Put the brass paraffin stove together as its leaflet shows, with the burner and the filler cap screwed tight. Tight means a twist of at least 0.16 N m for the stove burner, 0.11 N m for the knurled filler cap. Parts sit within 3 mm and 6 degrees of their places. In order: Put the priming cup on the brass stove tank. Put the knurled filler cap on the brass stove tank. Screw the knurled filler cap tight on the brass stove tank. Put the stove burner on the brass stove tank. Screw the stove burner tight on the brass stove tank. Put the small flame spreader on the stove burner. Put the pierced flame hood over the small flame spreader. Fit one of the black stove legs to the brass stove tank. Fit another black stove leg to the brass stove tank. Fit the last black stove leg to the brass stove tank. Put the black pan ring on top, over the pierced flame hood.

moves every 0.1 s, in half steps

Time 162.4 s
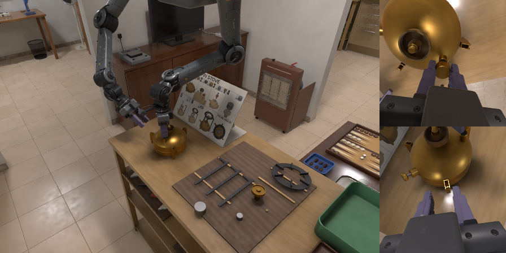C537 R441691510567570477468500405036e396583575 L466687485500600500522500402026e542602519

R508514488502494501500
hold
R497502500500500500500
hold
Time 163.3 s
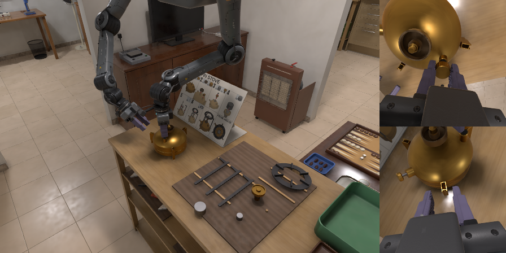C537 R442694508568571479470500404036e400584570 L466687485500600500522500402026e542602519

R528534489
R525534490
R522528493
R518522494
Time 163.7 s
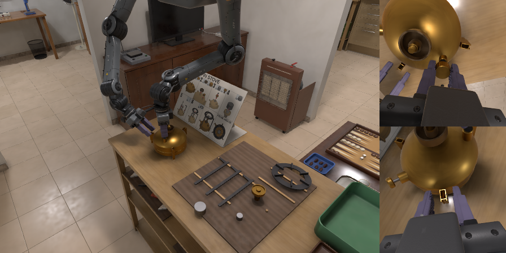C537 R448701506568570479470500404036e410588563 L466687485500600500522500402026e542602519

R507512498
R501504498
hold
hold
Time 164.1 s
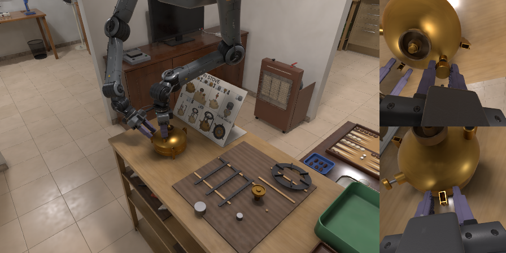C537 R449703506568571479470500404036e412589561 L466687485500600500522500402026e542602519

hold
hold
R500500500500502500464
hold
hold
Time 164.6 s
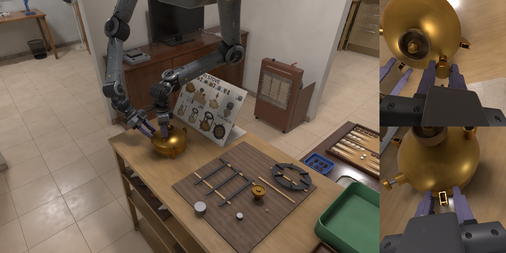C537 R449703506568571479470501405036e412589562 L466687485500600500522500402026e542602519

hold
hold
hold
hold
hold
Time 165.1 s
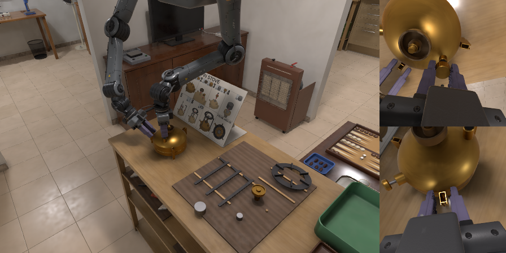C537 R449703506568571479470500405028e412589562 L466687485500600500522500402026e542602519

hold
hold
hold
R500500500500500500500
L500502500
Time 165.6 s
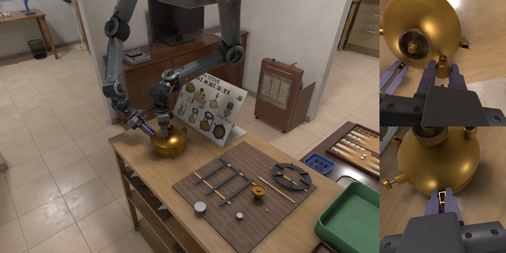C537 R449703506568571479470500405012e412589562 L466687485500600500522500402026e542602519

L501506498498500499500
L500508497
L500510497
L500510500
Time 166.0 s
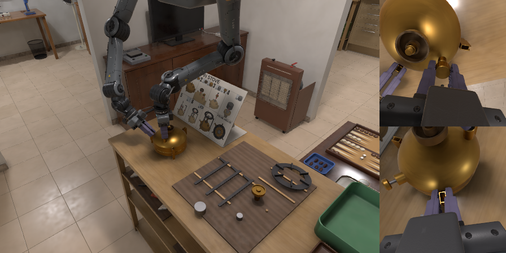C537 R449703506568571479470500405012e412589562 L466689485500600500522500402026e541602519

L500510500499498502500
L500508500
L500508500500500500500
L500510500
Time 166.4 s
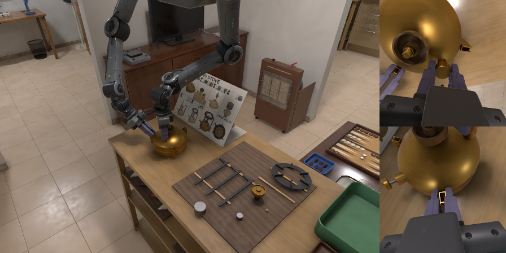C537 R449703506568571479470500405012e412589562 L467691485500600499522499403026e540602520

L500510500
L500510500
L500508500
L501506498
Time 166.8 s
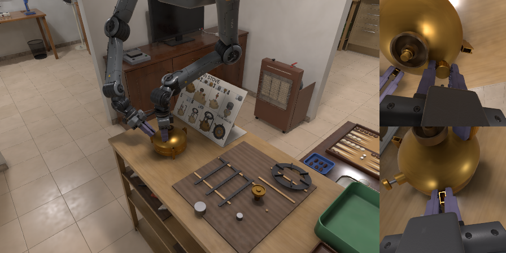C537 R449703506568571479470500405012e412589562 L466693485500600500522500402026e539602520

hold
L500500500
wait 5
L500500497500506500500
L500500497500542500500
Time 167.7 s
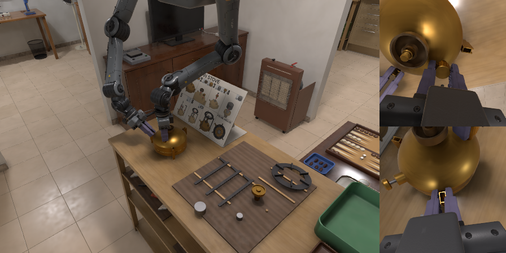C537 R449703506568571479470500405012e412589562 L466693485500600500520500402026e539602520

L500500497498582499500
L501500496498598499500
L501500496500600500500e532502448
L501500496500600500500
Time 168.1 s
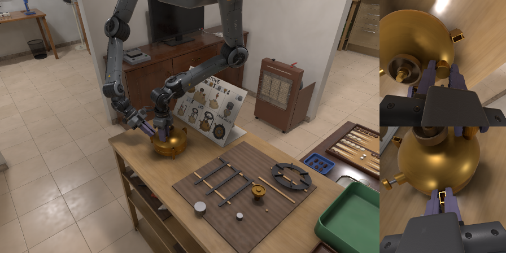C537 R449703506568571479470500405012e412589562 L466693485500600500454500411026e545603511

L501500496498602499500
L501500496498602499500
L501500496498600499500
L501500496498600499500
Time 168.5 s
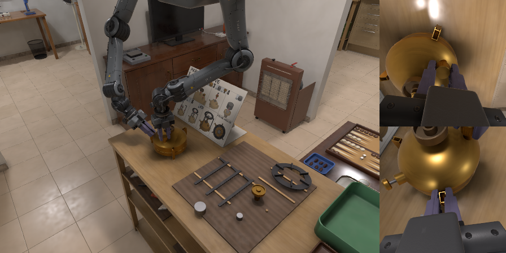C537 R449703506568571479470500405012e412589562 L466693485500600500405500469026e548603501

L501500496498600499500e504498440
L501500496500600500500
L501500496498602499500
L501500496498602499500
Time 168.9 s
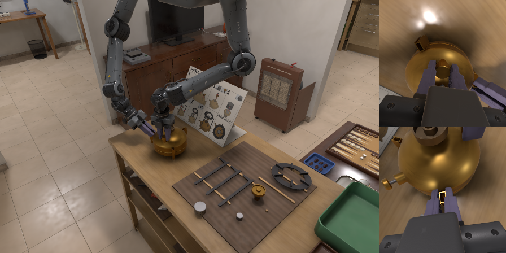C537 R449703506568571479470500405012e412589562 L466693485500600500410500544026e548602489

L501500496498600499500e485490432
L500500494498600499500
L500500494498602499500
L500500494498602499500
